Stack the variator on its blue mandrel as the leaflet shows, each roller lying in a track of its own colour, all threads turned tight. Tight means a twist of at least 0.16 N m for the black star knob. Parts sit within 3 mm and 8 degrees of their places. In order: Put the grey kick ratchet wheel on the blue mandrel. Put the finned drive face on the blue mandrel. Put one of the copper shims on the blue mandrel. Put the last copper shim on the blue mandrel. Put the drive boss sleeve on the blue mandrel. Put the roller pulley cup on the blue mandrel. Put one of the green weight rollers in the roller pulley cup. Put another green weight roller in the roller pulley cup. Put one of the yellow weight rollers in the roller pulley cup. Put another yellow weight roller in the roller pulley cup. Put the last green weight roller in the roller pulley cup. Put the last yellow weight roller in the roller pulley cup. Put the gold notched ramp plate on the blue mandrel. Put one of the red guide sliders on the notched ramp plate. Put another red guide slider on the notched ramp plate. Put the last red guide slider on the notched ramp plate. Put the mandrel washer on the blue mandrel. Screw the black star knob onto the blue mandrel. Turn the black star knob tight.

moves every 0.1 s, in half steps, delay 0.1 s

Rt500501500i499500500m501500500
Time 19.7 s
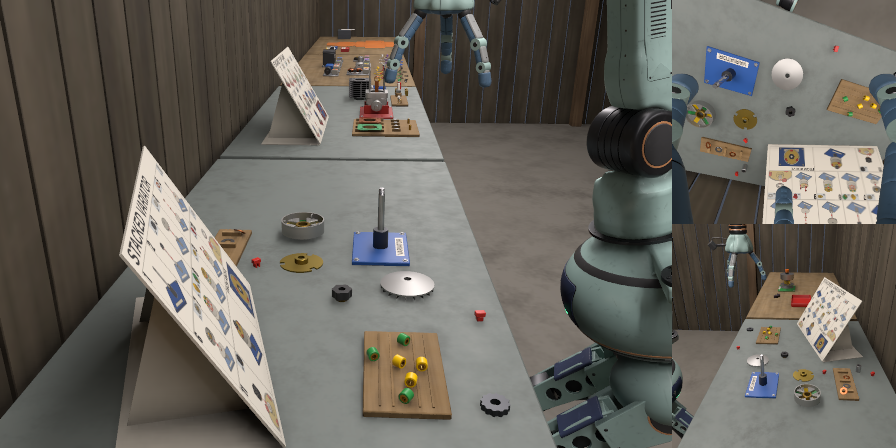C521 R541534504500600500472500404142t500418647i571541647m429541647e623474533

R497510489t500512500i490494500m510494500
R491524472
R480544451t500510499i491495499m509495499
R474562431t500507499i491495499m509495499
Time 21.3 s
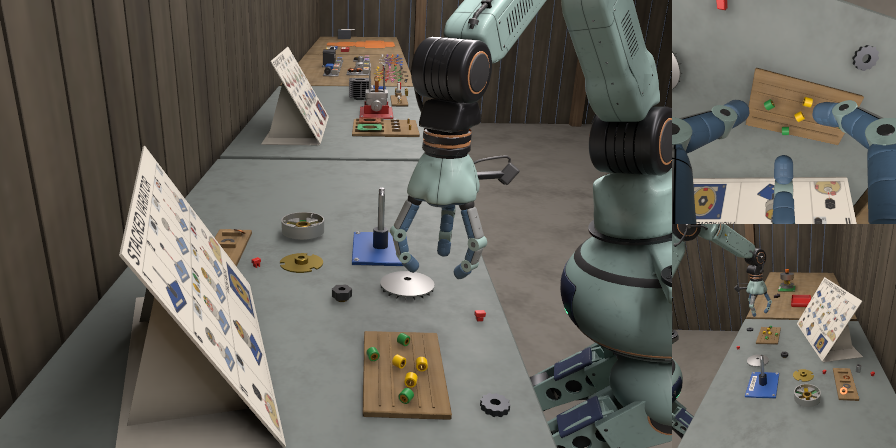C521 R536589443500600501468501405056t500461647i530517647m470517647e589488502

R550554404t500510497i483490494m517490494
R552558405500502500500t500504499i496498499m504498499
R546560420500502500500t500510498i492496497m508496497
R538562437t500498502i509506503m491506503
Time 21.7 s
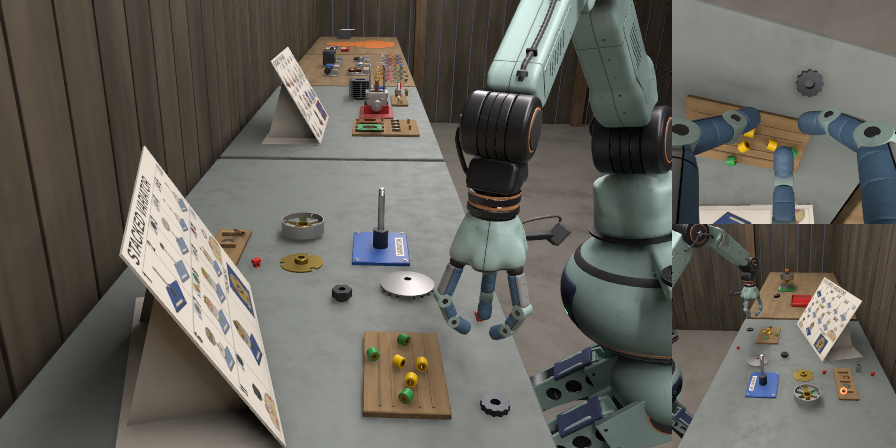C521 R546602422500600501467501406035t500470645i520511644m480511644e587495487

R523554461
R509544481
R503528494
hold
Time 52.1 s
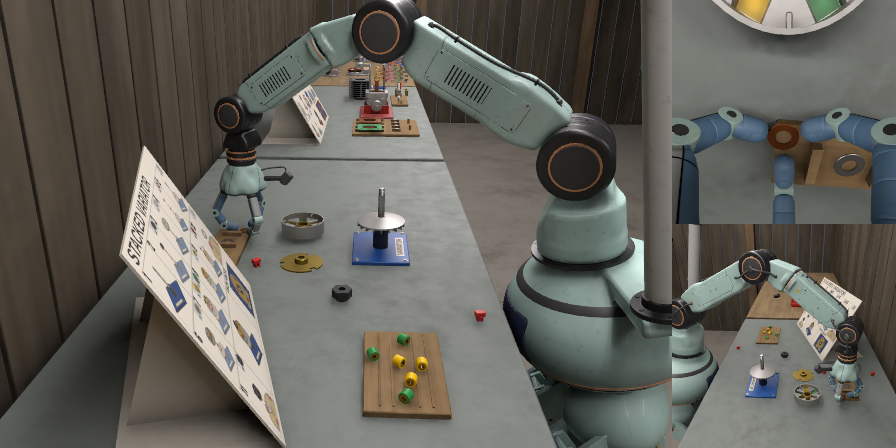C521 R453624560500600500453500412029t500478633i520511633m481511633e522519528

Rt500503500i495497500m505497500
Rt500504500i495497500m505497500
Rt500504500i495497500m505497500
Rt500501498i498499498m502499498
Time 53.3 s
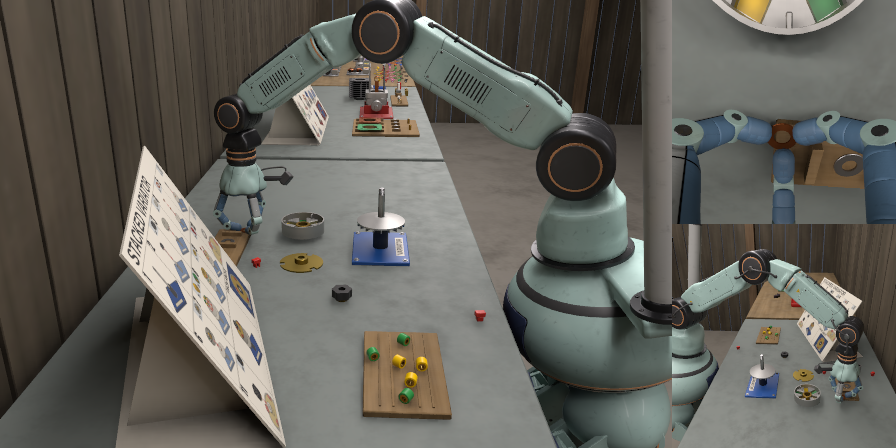C521 R453623560500600500453500412019t500480633i515508633m486508633e522519528

R514444497
R530432492
R559424484
R587424475500502500500
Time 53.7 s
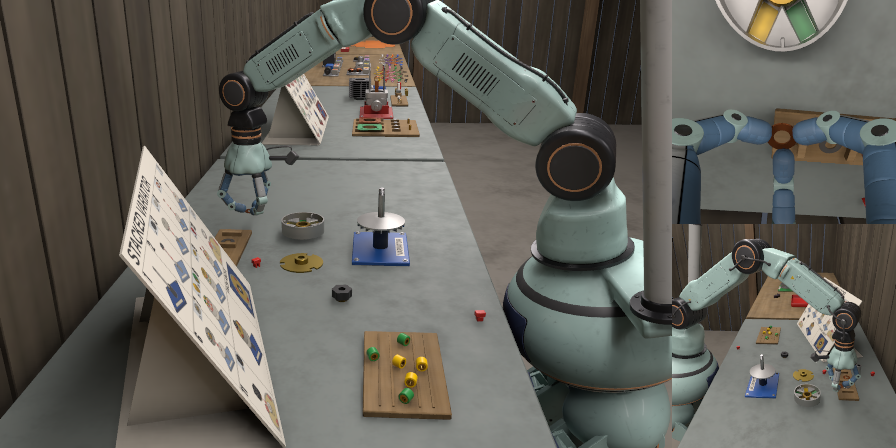C521 R458611559499600500453500412019t500480633i515508633m486508633e527512526

R604428469
R610434469500502497500
R611440471
R612442469499502499500
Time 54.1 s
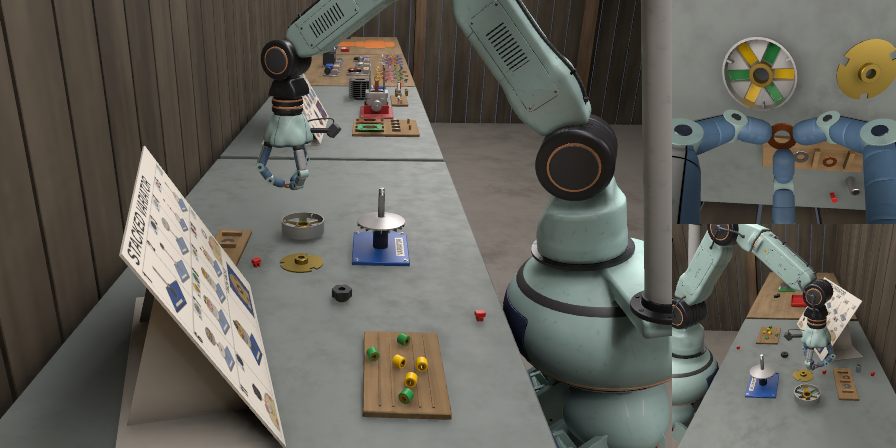C521 R480595553499600501452500412019t500480633i515508633m486508633e545492519

R612442469499504499500
R612444469
R610450469500502497500
R605460471
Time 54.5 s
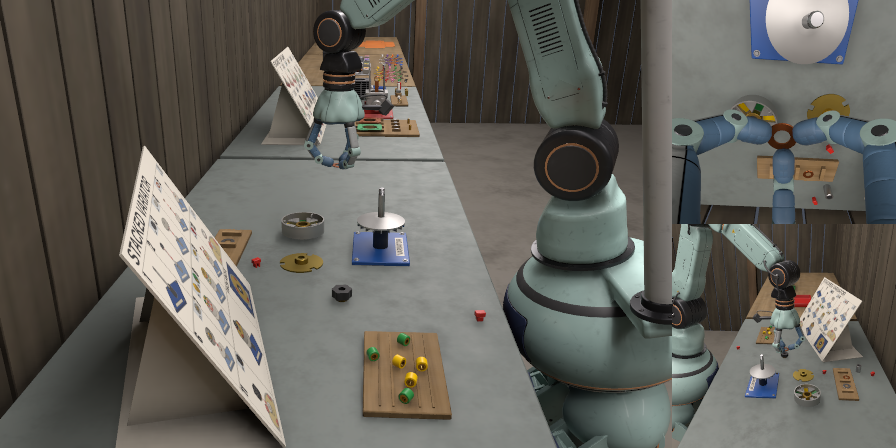C521 R508582545499600501450500413019t500480633i515508633m486508633e574477506

R586484477
R565508482
R534526491
R513532495499502499500
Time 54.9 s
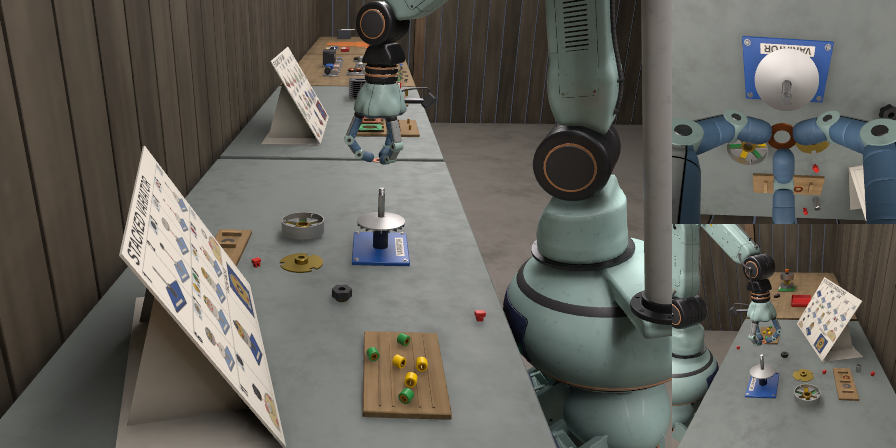C521 R522582541499600501450500414019t500480633i515508633m486508633e585474500

R504522498
hold
R500500500
hold
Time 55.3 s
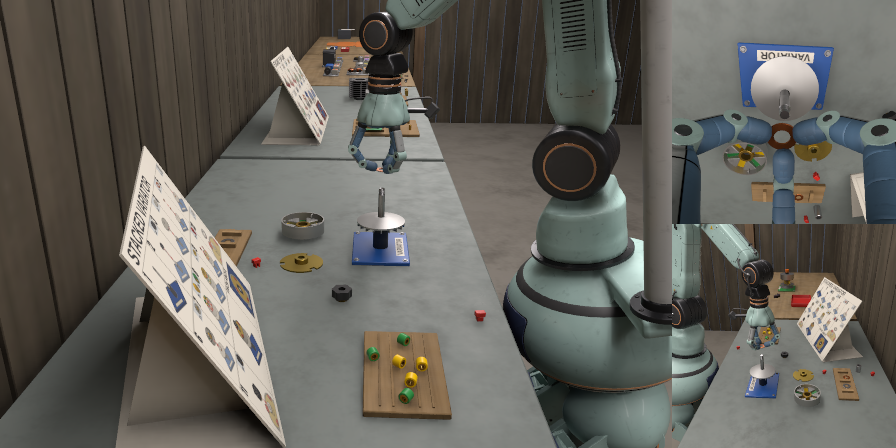C521 R523585540499600500449500414019t500480633i515508633m486508633e583474500

R499504501
R499520499500500497500
R501536496500500494500
R500540497500500494500
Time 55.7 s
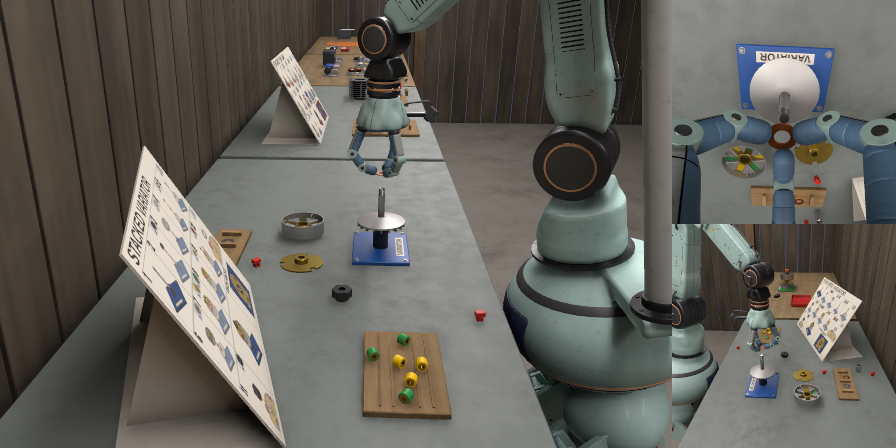C521 R522589540502600500449501414019t500480633i515508633m486508633e580475502

R499534499
R500526500
R501518499
R500516500
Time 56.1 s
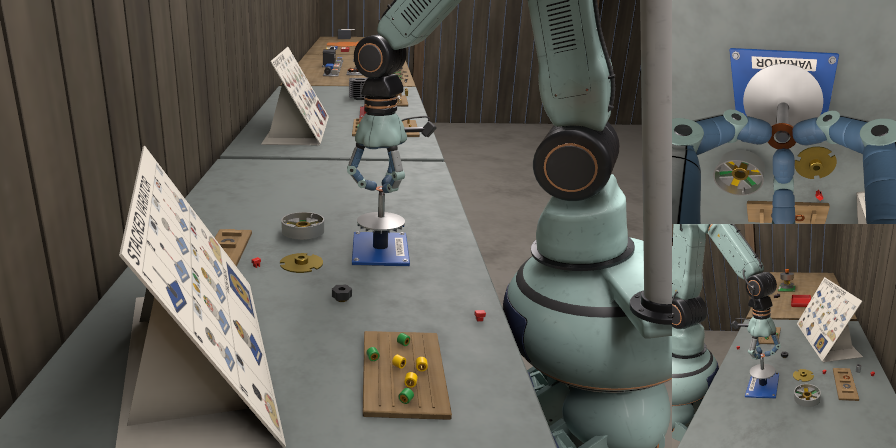C521 R522595540503600500449501414019t500480633i515508633m486508633e577476504

R500516500
R500520500
R500526500
R500534500
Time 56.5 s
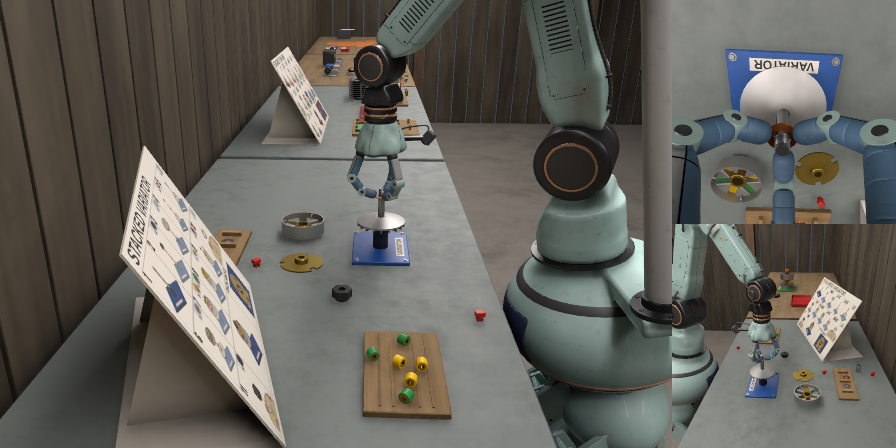C521 R523599540503600500449501414019t500480633i515508633m486508633e574476505

R500540500
R500538500
R500528500
R501514499i494498496m505498498
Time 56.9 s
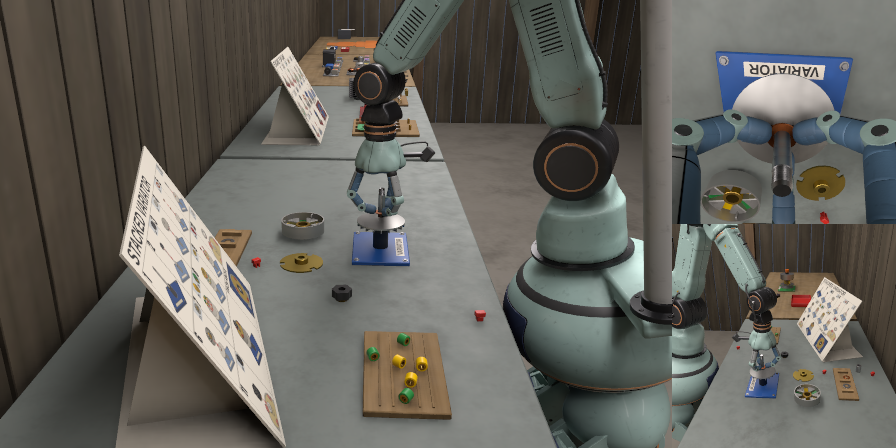C521 R523607540503600500449501414019t500480633i515508633m486508633e569478508

hold
R500500500
hold
Rt500502498i496498497m504498497
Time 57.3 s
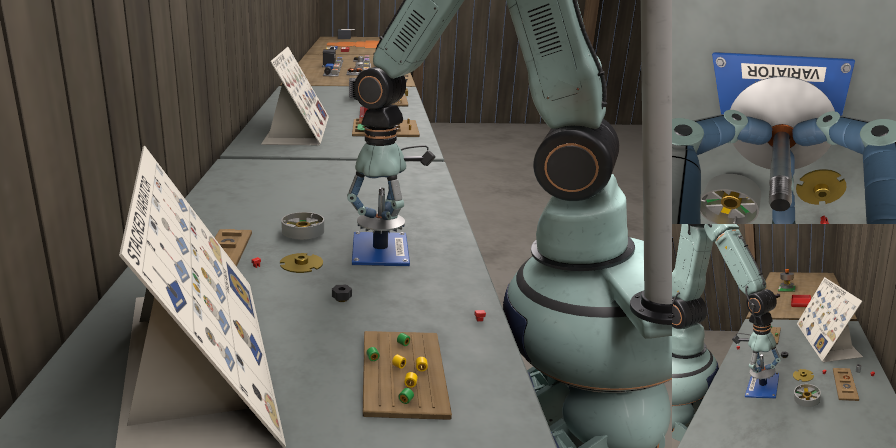C521 R523608540503600500449501414019t500481633i514508633m485508633e568479509

Rt500501499i498499499m501499499
Rt500499500i501501500m499501500
Rt500497500i503502500m497502500
Rt500494500i505503500m495503500
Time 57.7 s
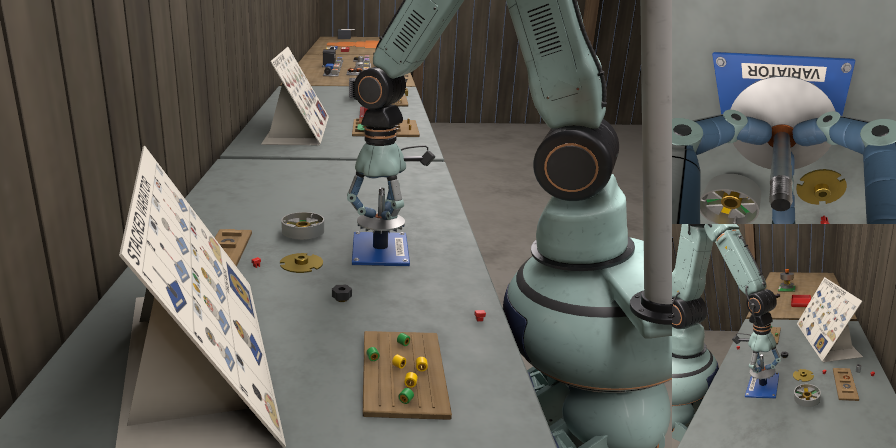C521 R523608540503600500449501414020t500480633i515509633m485508633e567479509

Ri507504500m493504500
Ri505503500
Rm497502499
hold
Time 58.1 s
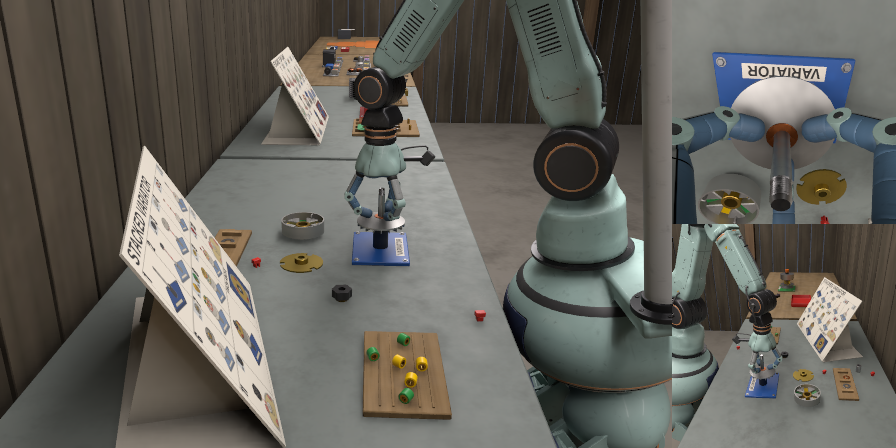C521 R523608540503600500449501414034t500475632i521512633m478512633e567479509

hold
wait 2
R500478500t500493502i510506505m490506506
R500452500t500488509i512507511m488507511
R500426500t500484512i511506510m489506510
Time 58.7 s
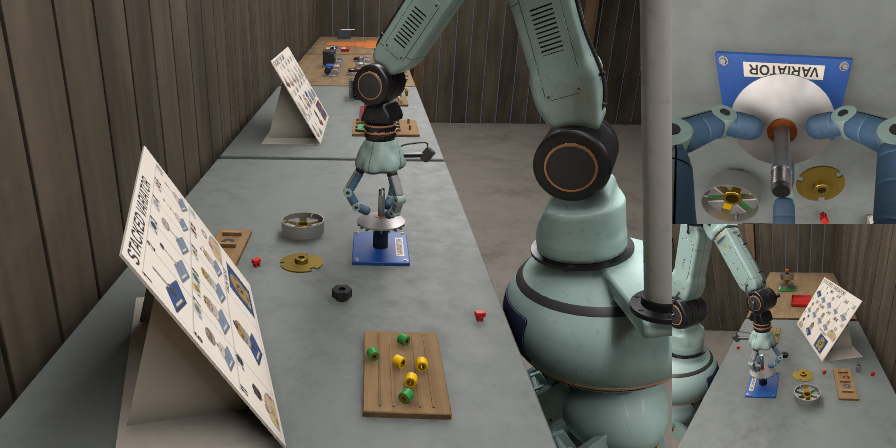C521 R522605540503600500449501414045t500470634i527516636m473516636e569478508

R497410500i508504507m492504507
R490414499500500497500i504502503
R476430496
R445458494500500494500
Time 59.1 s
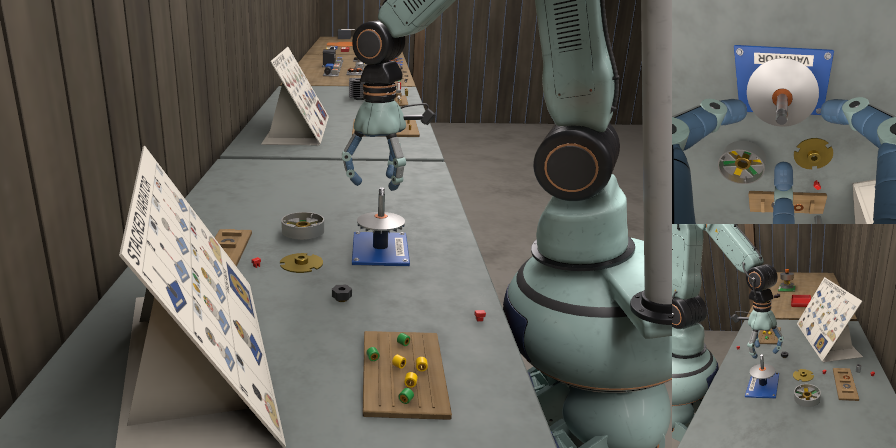C521 R521586540503600500449502414069t500457646i537521645m463521645e580475502

R415484491500500494500
R394506487498502493500
R385518484500502492500
R381526483500502492500
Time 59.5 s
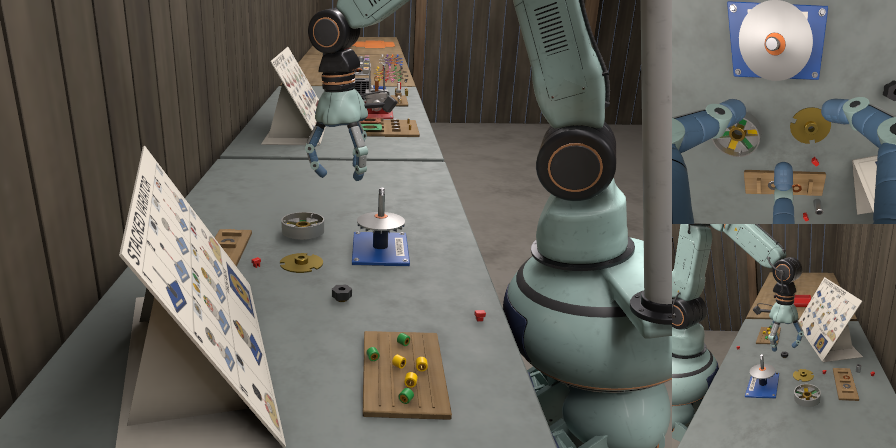C521 R499584537510600500448505415070t500457645i537521645m462521645e563480508

R381528483498504490500
R382530484498504490500
R384534486500502492500
R385538484500502492500
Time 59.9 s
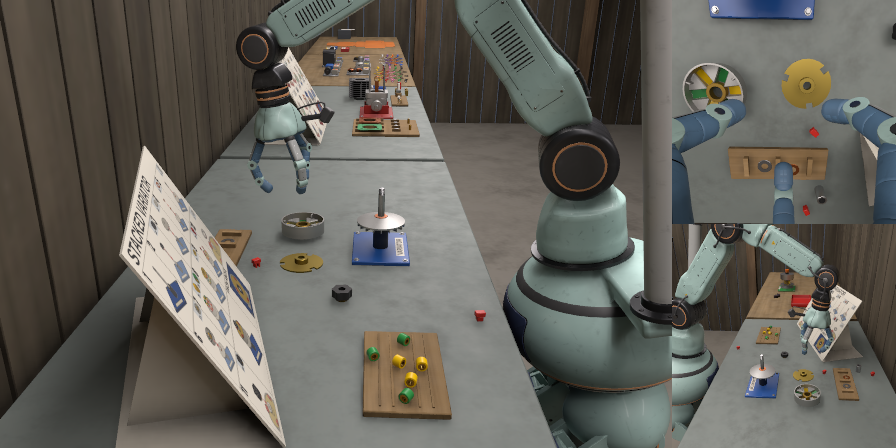C521 R476590534517598499447509416070t500457645i537521645m462521645e545491512

R389544486500502494500
R413556489500502497500
R443562493500502497500
R470554496
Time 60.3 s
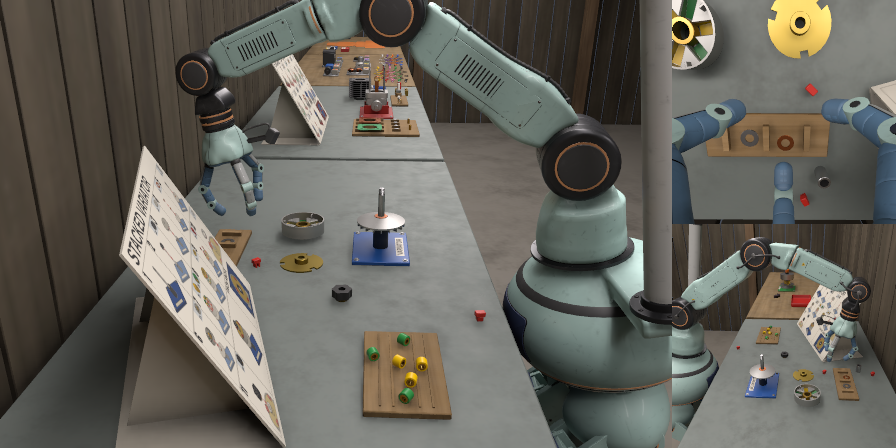C521 R455600531523597499446512416070t500457645i537521645m462521645e524512514

R489540500
R499520501
hold
hold
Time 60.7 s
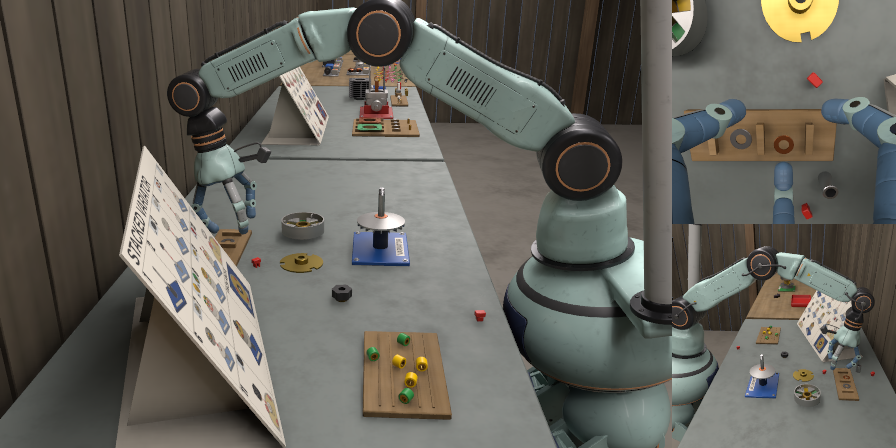C521 R453607531523597499446512417070t500457645i537521645m462521645e519519514

hold
R501516499
R503534500
R501542501
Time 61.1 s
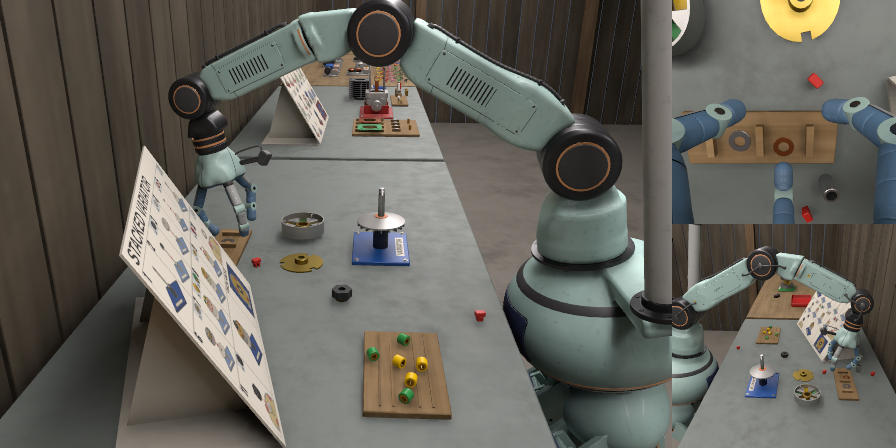C521 R453610531523597499446512417070t500457645i537521645m462521645e519519514

R501538501
R500532500
R501524499
R507512498
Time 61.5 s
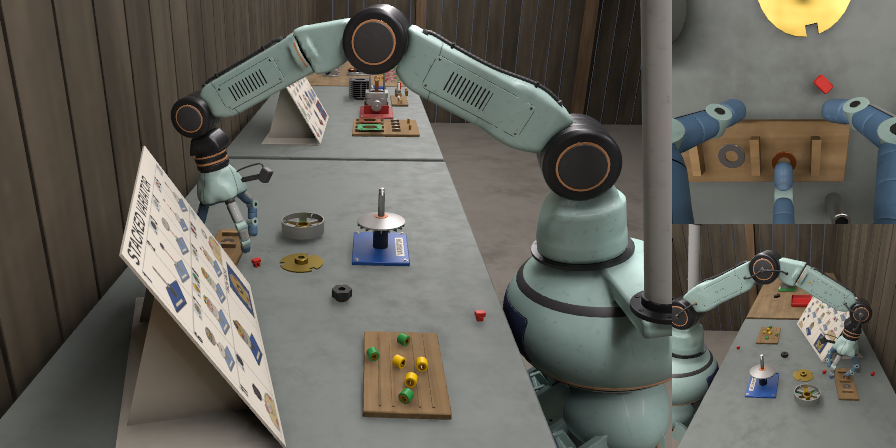C521 R453618531523597499446512417070t500457645i537521645m462521645e517523515

R514502500
R520502500m501500500
R520502500m502500500
R520502500
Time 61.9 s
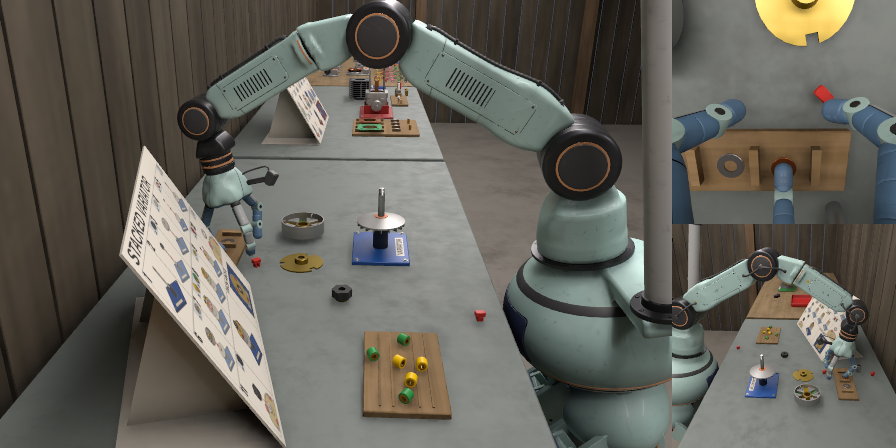C521 R456618531522598499446511417071t500457645i537521645m461522645e518520515

R520502500
R518502498m503499500
R518502498
R518502498
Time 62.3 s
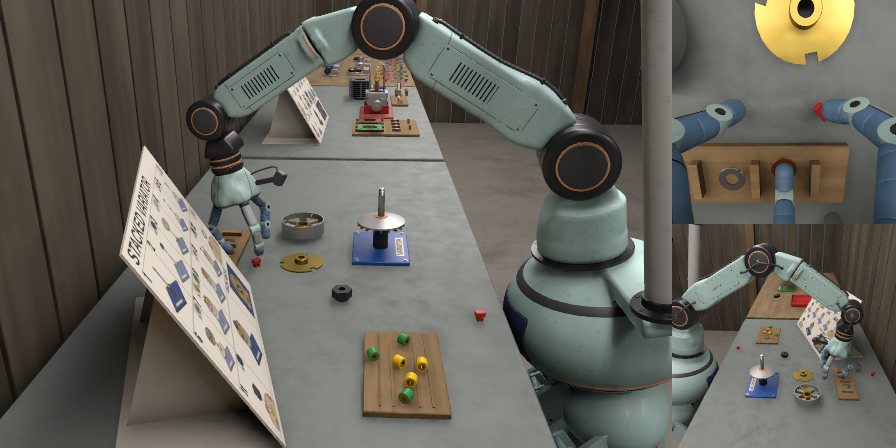C521 R460618531522598499446511417071t500457645i537521645m462522645e521516514

R517500500m503498501
R510488501
R503476500
R500482500m499500500
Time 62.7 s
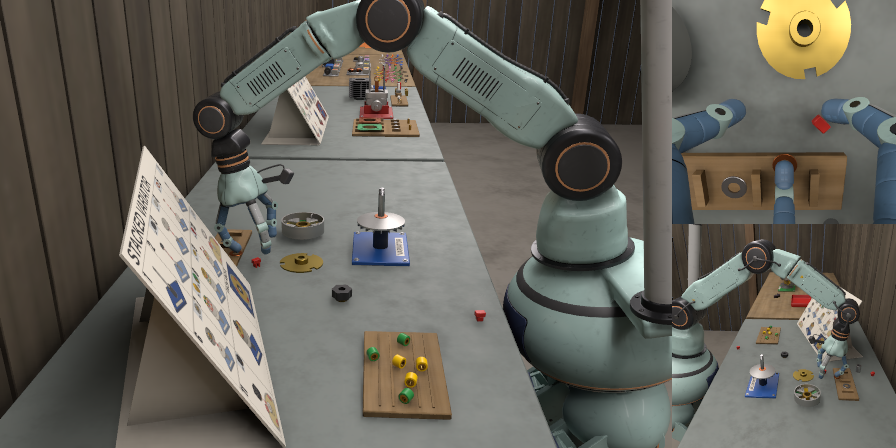C521 R463615531522597499446511417069t500457645i537521645m465521646e523513514

R500494500
hold
hold
R483500500500500508500t500504496i495497493m504498493
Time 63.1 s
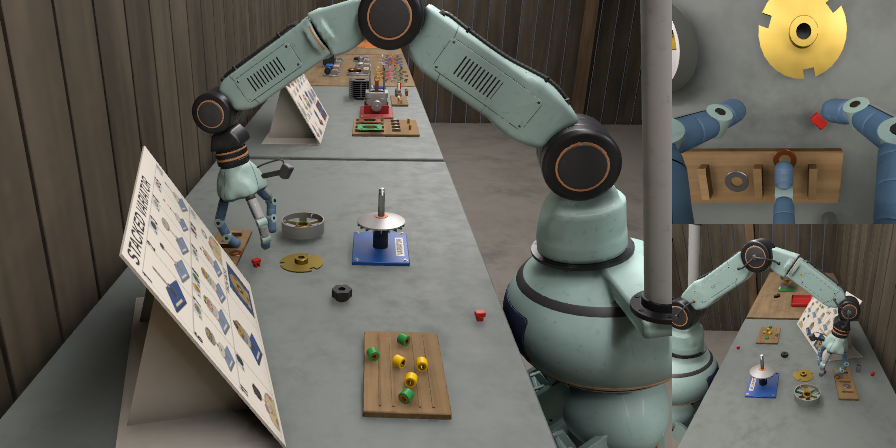C521 R463615531523597499446512417070t500457645i537521645m463521646e523513514

R466500501500502517500t500510493i489494488m510495487
R458500501502504524500t500512489i490494489m509495489
R458502501501504528500t500511491i492495493m508495493
R472508501501504523500i498499498m502498498
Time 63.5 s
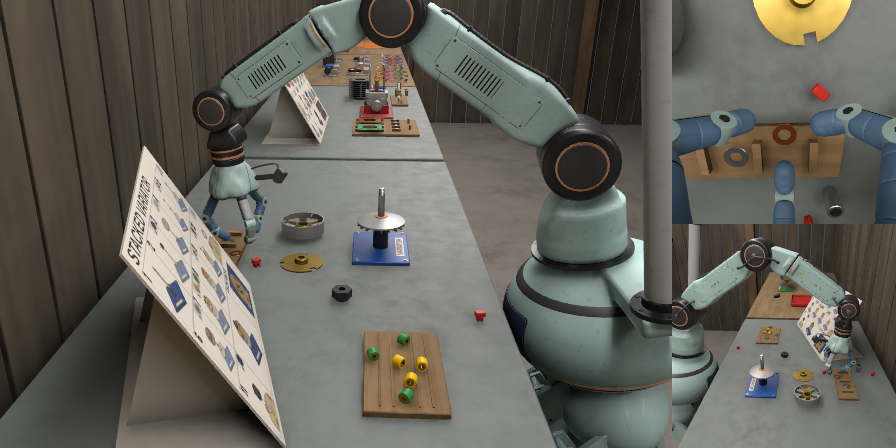C521 R455615531509600499443505418046t500468636i526515634m473516634e524512514

R486514500500502514500i497499499m503498499
R494512500t500499502i497499499m503498499
R499504501500500503500t500497503i492495497m508495497
Rt500501499i500499500m501500500
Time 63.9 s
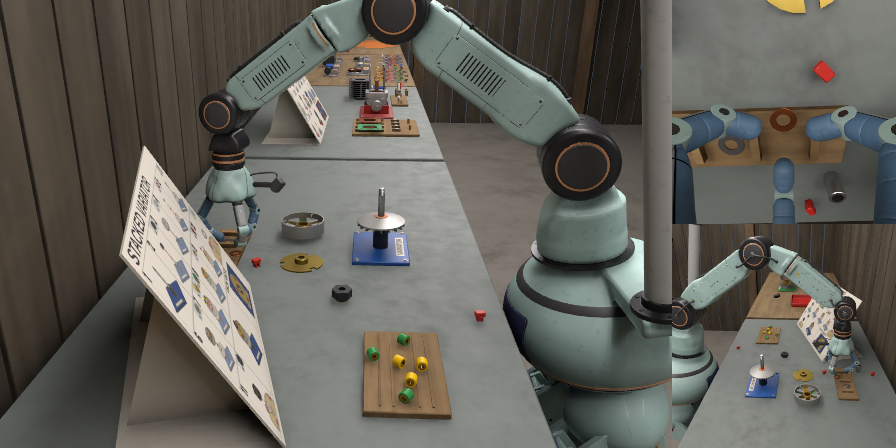C521 R452617531500600500442500418038t500472634i523513632m477513632e525511514

R501500499i502501501
hold
hold
R500518500
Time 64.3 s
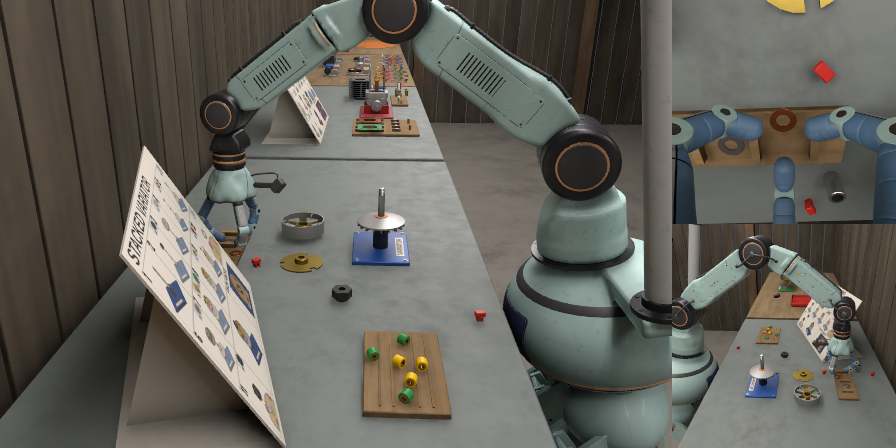C521 R452617531500600500442500418036t500473632i523513632m478513632e525510514

R500532500
R500532500
R500524500
hold
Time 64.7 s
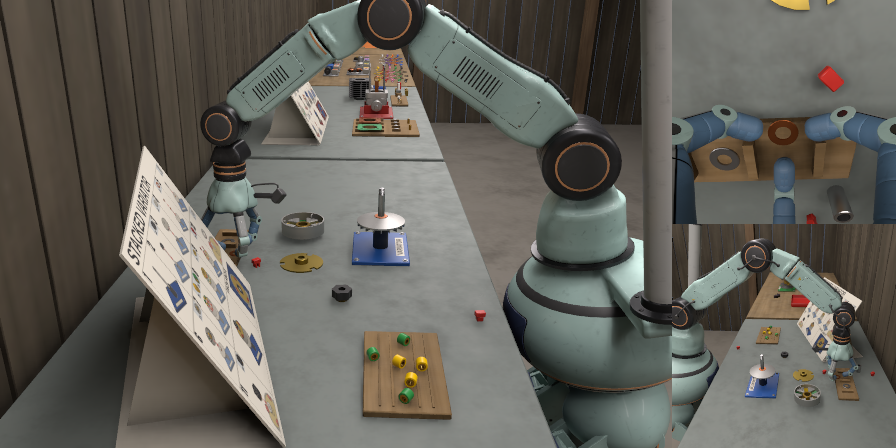C521 R452623531500600500442500418037t500473632i523513632m478513632e523513514

R500504500
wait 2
Rt500505500i496498500m504498500
hold
Ri496498500m504497500
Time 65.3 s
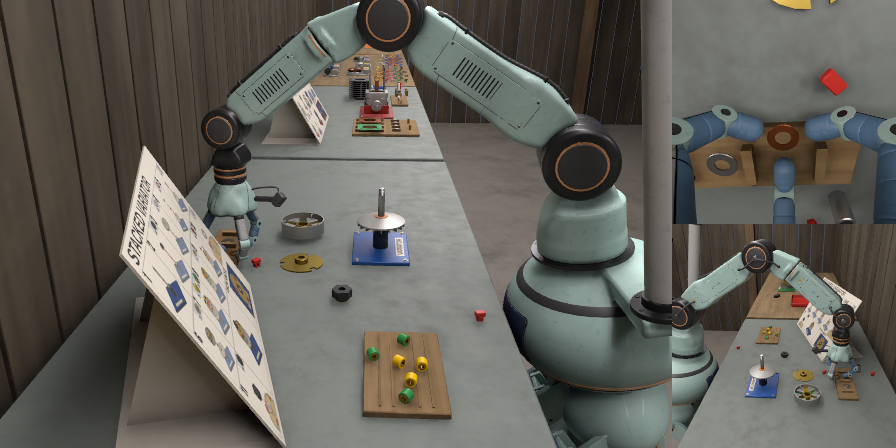C521 R452624531500600500442500418035t500474632i522513632m478513632e523513514

Rt500503500i496498500m504497500
Ri496498500m504497500
Rt500503500i496497500m504498500
Rt500503500i496497500m504498500
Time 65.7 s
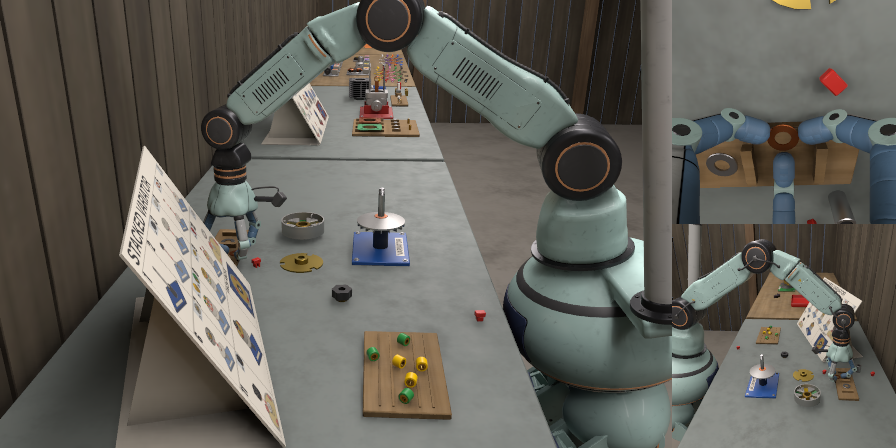C521 R452624531500600500442500418023t500480632i517510632m484509632e523513514

Rt500504500i496497500m504498500
Rt500501500i498499500m502499500
Rt500501499i497499498m503498498
Rt500502497i495497496m505497496
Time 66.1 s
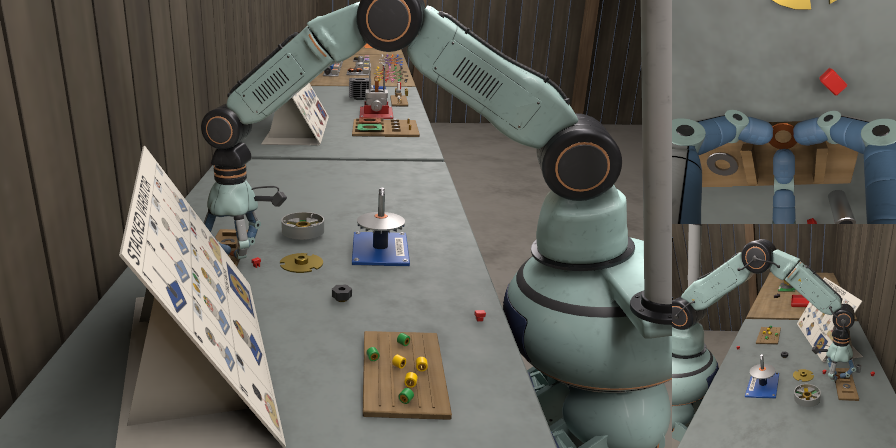C521 R452624531500600500442500418019t500481633i515509633m485508633e523513514

hold
Rt500503498
Ri495498497m504498497
hold
hold
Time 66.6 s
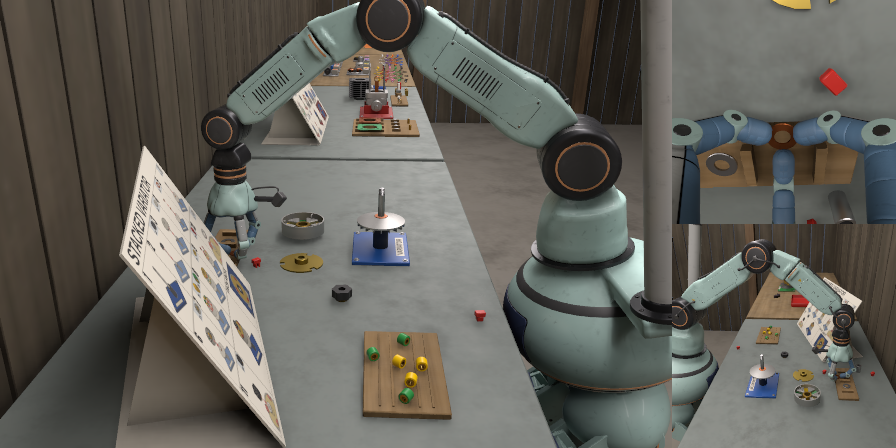C521 R452624531500600500442500418019t500481632i515508633m485508632e523513514

R500484500
R501464501
R513444501501502501500
R530430504501504499500
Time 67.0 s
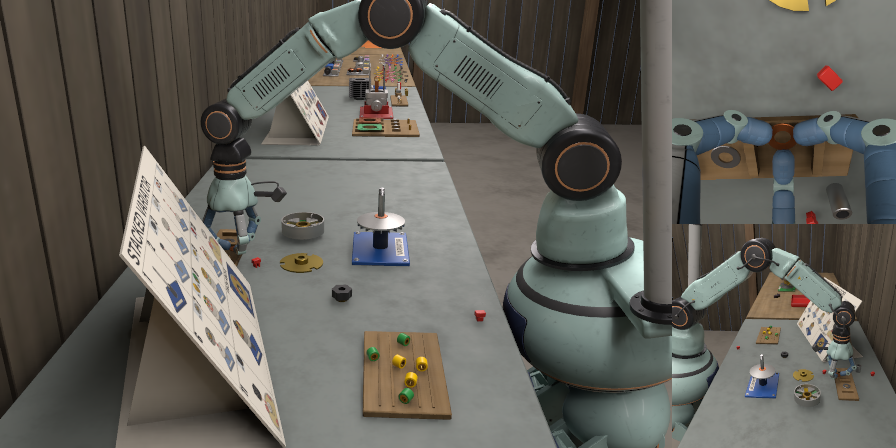C521 R452619531500600500442500419019t500481632i515509633m485508632e526509514

R561424508501504499500
R588424512500506500500
R606428513500508500500
R611434514499508499500
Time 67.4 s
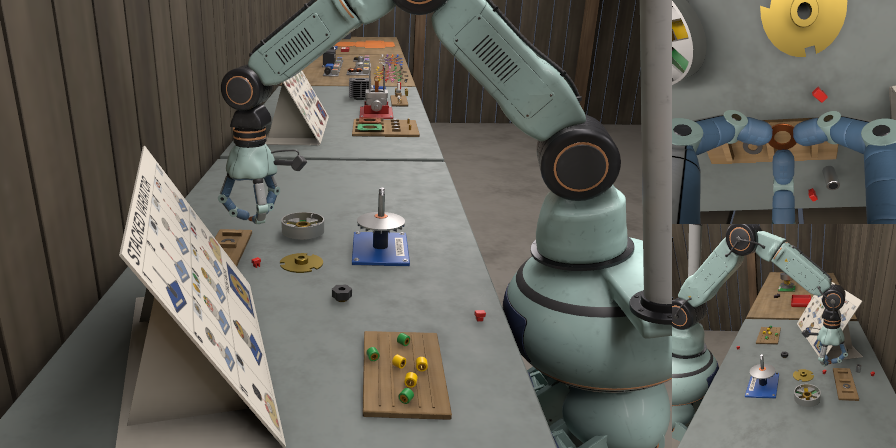C521 R464604533499600500439500420019t500481632i515509633m485508632e537497513

R613438514500510497500
R614442517500510497500
R616442517500510497500
R615444516500510497500
